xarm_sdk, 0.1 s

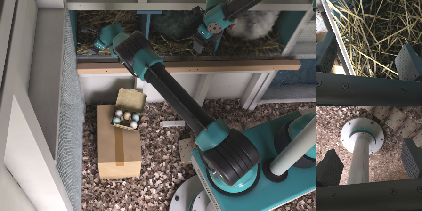R 530 0 900, 0 0 -100, 34 -94 0, 94. L 888 368 661, 57 31 -76, 69 -68 25, 94. Camera -242 655 1929, 46 -29 -84, -40 -91 9
right.set_servo_cartesian([530.4, 0.2, 899.8, 180.0, 0.0, 19.9])
right.set_gripper_position(850)
left.set_servo_cartesian([887.7, 367.8, 660.9, 162.1, -36.7, 56.7])
left.set_gripper_position(850)

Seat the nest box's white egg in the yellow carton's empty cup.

left.set_servo_cartesian([927.3, 351.8, 656.9, 168.8, -46.6, 39.1])
